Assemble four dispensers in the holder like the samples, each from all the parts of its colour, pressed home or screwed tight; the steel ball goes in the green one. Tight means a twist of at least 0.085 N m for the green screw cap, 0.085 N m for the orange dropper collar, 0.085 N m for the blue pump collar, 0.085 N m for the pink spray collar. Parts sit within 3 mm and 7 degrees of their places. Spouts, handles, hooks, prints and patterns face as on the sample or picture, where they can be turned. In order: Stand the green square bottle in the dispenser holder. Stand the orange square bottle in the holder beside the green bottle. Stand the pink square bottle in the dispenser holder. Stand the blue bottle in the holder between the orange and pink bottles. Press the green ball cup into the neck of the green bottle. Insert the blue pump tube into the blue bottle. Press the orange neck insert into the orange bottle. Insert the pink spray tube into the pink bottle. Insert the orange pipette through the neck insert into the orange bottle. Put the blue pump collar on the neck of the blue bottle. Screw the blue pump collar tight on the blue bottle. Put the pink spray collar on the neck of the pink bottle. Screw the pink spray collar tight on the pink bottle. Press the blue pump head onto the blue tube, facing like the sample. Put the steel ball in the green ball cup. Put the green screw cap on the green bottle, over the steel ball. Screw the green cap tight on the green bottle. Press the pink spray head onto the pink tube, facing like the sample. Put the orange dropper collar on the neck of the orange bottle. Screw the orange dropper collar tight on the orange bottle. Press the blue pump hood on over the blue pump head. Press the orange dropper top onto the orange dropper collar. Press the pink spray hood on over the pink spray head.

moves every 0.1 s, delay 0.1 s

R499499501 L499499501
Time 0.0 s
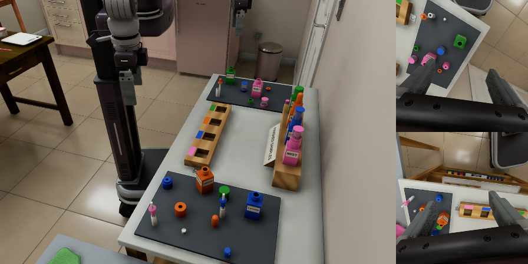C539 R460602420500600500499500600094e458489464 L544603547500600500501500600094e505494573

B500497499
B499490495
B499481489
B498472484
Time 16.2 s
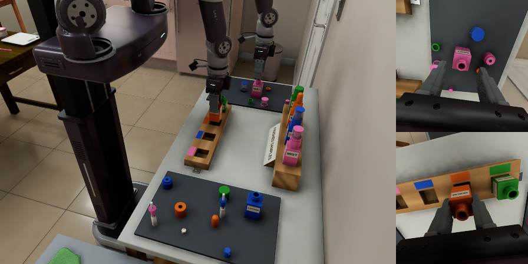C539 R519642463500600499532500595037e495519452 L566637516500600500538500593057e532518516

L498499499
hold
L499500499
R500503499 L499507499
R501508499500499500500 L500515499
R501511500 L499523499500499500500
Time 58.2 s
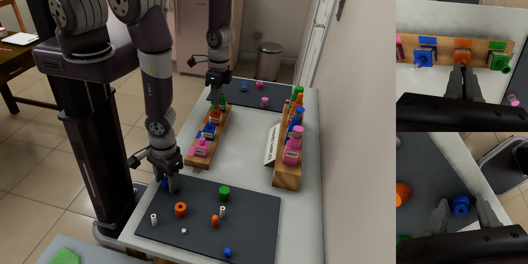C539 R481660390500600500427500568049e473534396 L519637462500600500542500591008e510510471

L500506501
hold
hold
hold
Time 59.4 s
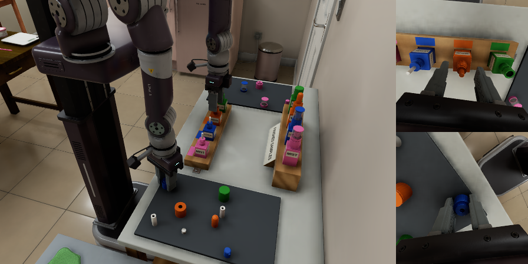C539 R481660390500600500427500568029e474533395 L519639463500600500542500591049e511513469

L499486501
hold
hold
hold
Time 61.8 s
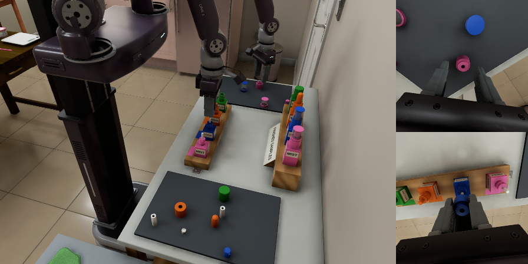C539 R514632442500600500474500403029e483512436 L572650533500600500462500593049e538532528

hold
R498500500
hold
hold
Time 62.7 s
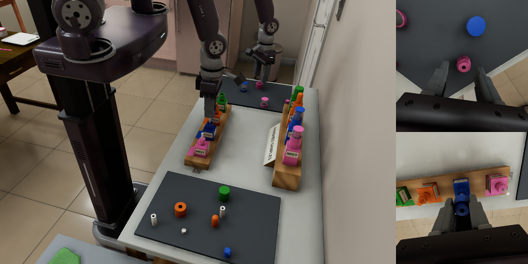C539 R514632442500600500475500403029e483512436 L572650532500600500462500593049e538532528

hold
hold
R499503500
R499510500
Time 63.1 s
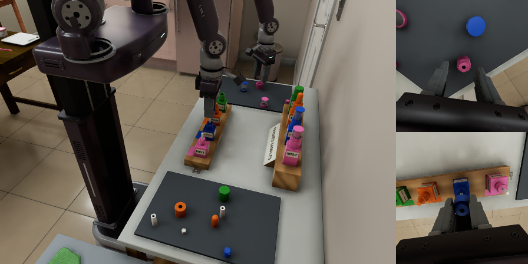C539 R514633442500600500475500403029e483512436 L572650532500600500462500593049e538532527

R499515500
R499518499
R499519499
R499518499
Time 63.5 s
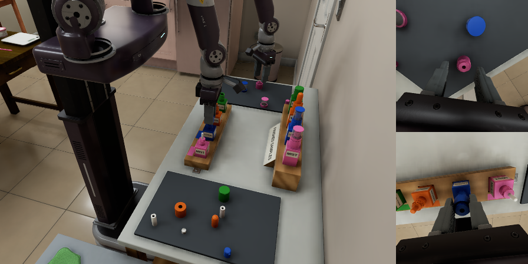C539 R514640442500600500475500403029e486517436 L572650532500600500462500593049e538532527

R499512500500507499500
R499504500500518499500
R498503499500532500500
R498503499500546500500
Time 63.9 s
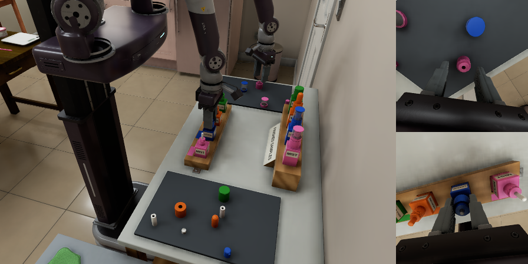C539 R514644442501600500457500410029e488521437 L572650532500600500462500593049e538532527

R498503499500555500500
R498503499500557500500
R499503500500556500500
R499503500500556500500
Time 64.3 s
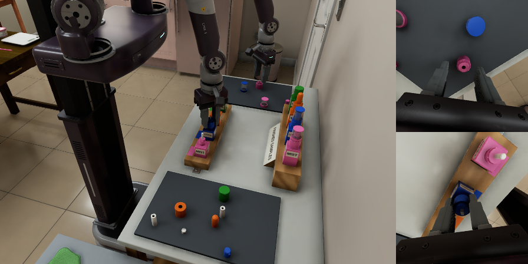C539 R514644442500600500405500470029e488521437 L572650532500600500462500593049e538532527

R499503499500557500500
R499503499500558500500e498504500 Le501500500
R499503499499557500500
R499502499499557500500
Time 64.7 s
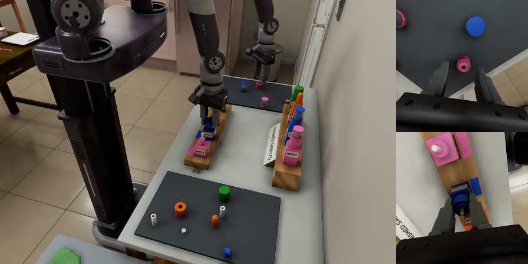C539 R514644442500600500415500553029e488522436 L572650532500600500462500593049e538532527

R499502499500558500500
R499502499500558500500
R499502499499557500500
R499502499499556500500
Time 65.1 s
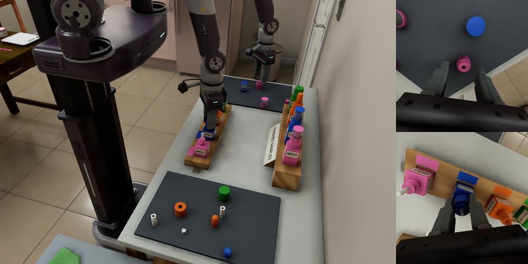C539 R514644442499600500487500599029e488522436 L572650532500600500462500593049e538532527

R499502498499556499500
R499502498499558499500
R499502499500557500500
R499502498500556500500
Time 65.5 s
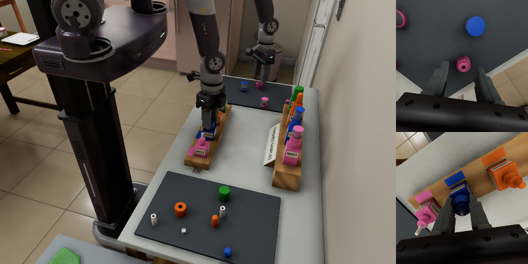C539 R514644442500600500567500574029e488522437 L572650532500600500462500593049e538532527

R499502498499550500500
R499502498499541500500e498503500 Le500499500
R498502499500526500500
R498502499500511500500
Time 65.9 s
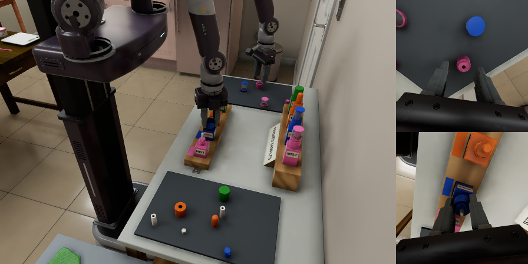C539 R514644442500600500599500515029e488522436 L572650532500600500462500593049e538531527

hold
hold
R498502498500500500513
hold
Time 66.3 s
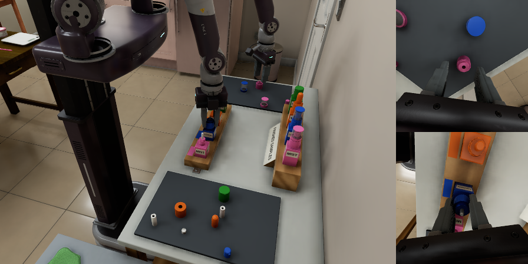C539 R514644442500600500599500510029e488522436 L572650532500600500462500593049e539531527

hold
hold
R499498500500497500500
R499498500500488500500
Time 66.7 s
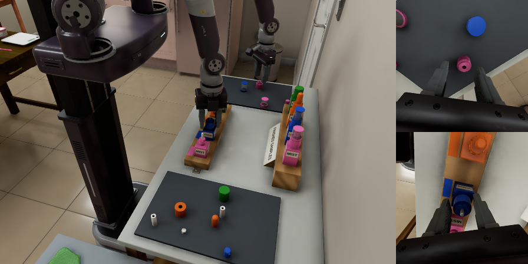C539 R514645441500600500599500511042e488522436 L572650532500600500462500593049e538531527

R499499500500476500500
R499499499500461500500
R499499499500449500500
R499499499500444500500
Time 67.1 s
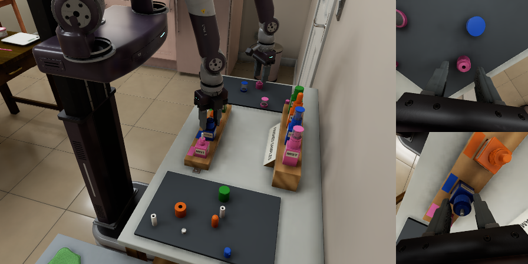C539 R514644441500600500584500554042e488522436 L572650532500600500462500593049e538531528

R499500499500443500500
R499500499501444500500
R498499500501444500500
R499499500500443500500
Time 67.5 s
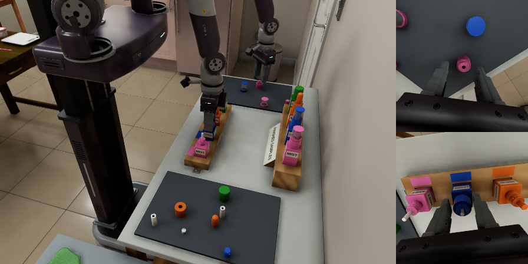C539 R514645441500600500513500599042e488522436 L572650532500600500462500593049e538531528

R499499499500443500500
R499499499500444500500e499500500
R499499500500444500500
R499499500500444500500
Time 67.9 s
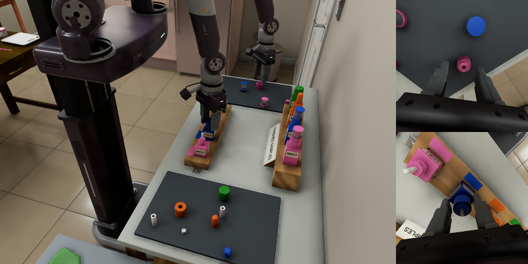C539 R514644442500600500432500573042e488522437 L572650532500600500462500593049e538531528

R499499499500444500500
R498500499500444500500
R498500499501444500500e498502499 Le501501500
R499499500501444500500
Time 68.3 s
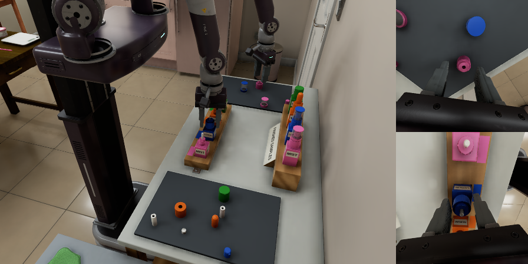C539 R514645442500600500400500496042e489522437 L572650532500600500462500593049e538531528

R499499500500444500500
R499500499500444500500
R499500499500446500500
R499499499501454500500
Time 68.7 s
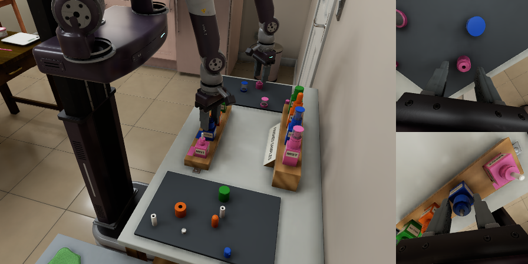C539 R514645442500600500438500421042e488522437 L572650532500600500462500593049e539531528

R499499500501467500500
R498499500500483499500
R498499499500495499500
hold
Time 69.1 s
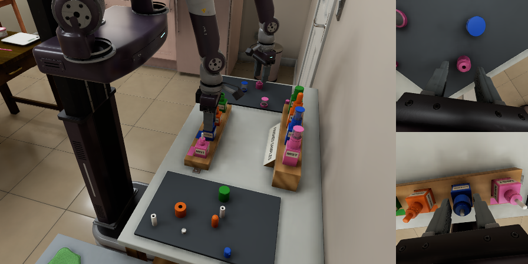C539 R514644442500600500475500403042e488522437 L572650532500600500462500593049e538531528

hold
R499500500500501500480
hold
R499499499500500500500
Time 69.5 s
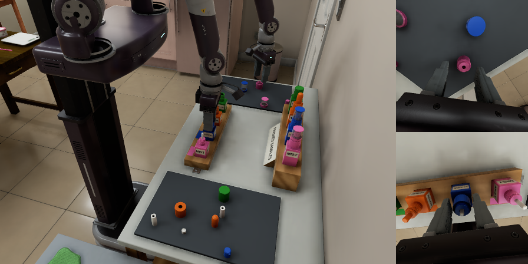C539 R514645442500600500474500403028e488522437 L572650532500600500462500593049e539531528

hold
R499499499500502500500
R499499499500512500492
R499499499500525500500
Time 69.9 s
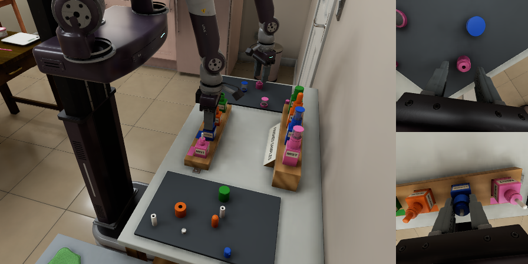C539 R514645442500600500471500404028e488522436 L572650532500600500462500593049e539531528

R499499499500540500500
R499499499499551500500
R499500499499554500500
R499500499499556500500e497502500 Le501501500
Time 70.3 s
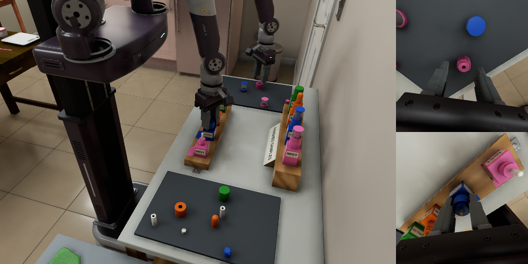C539 R514645442500600500419500441028e489522436 L572650532500600500462500593049e538531528

R498499499499557500500
R498499499499557500500
R498500499499556500500
R498500499499556500500
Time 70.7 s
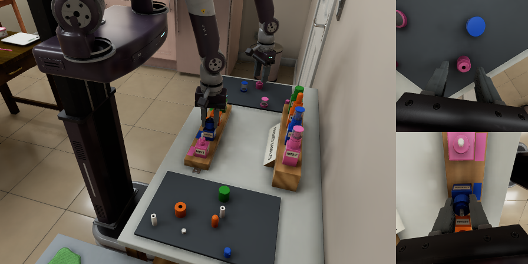C539 R514645442500600500403500524028e488522437 L572650532500600500462500593049e539531528

R498500499500556500500
R498500498500557500500
R498500498500557500500
R499500499499557500500
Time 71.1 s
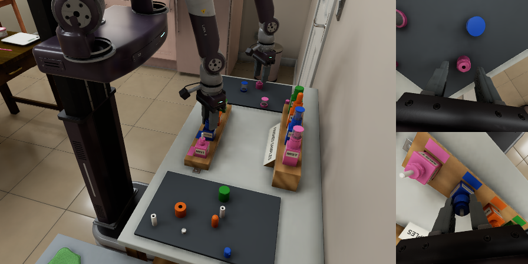C539 R514645442500600500455500590028e488522437 L572650532500600500462500593049e539531528

R499500499499556501500
R499500499500556500500
R498500499500557500500
R498500499500556500500
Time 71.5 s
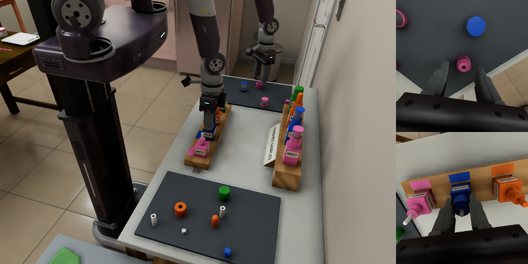C539 R514645442500600500540500592028e488522437 L572650532500600500462500593049e539531528

R499500499500557500500
R499500500500554500500e499502500
R499500500500545500500
R499500499500533500500
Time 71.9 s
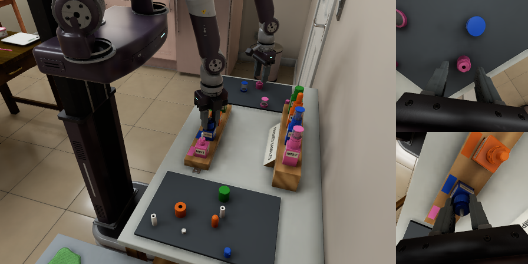C539 R514645442500600500594500533028e488523436 L572650532500600500462500593049e539531528

R499500499500518500500
hold
hold
R499500499500500500514
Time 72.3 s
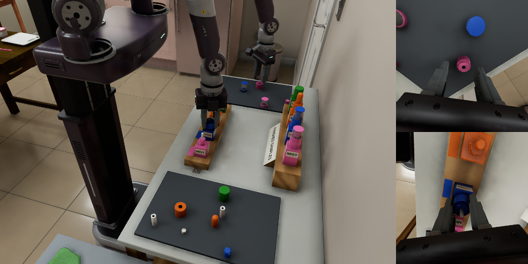C539 R514645442500600500599500510028e488523436 L572650532500600500462500593049e538531528

hold
hold
R499499500500493500500
R499499500500482500500
